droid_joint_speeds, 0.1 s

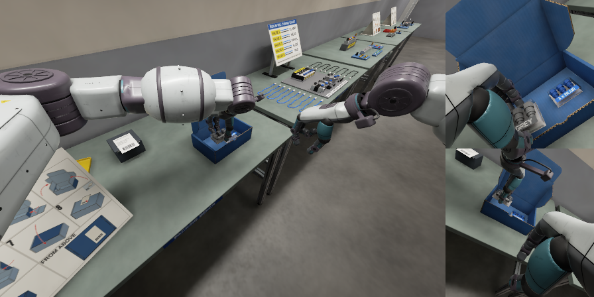R joints 110 76 -84 126 81 -57 15, 604 -269 210, -1 0 -100, 80 60 -1, 16, tips 21 33 153, 23 83 155, 9 55 93. L joints 113 23 -97 99 54 -99 115, 760 5 131, 0 0 -100, -77 -63 0, 46, tips 21 -23 153, 30 -89 155, 6 -90 154. Torso joints 471. Base. Camera 203 -1 585, 71 0 -70, 0 -100 0

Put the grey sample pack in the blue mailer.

[0.02, 0.01, 0.02, -0.01, 0.03, -0.01, -0.02, 0.87, 0.000, 0.000, 0.000, 0.000, 0.000, 0.000, 0.000, 0.000, 0.000, -0.03, -0.04, -0.06, -0.38, -0.06, 0.12, -0.06, 0.74, 0.000, 0.000, 0.000, 0.000, 0.000, 0.000, 0.000, 0.000, 0.000, -0.009, 0.000, 0.000, 0.00]
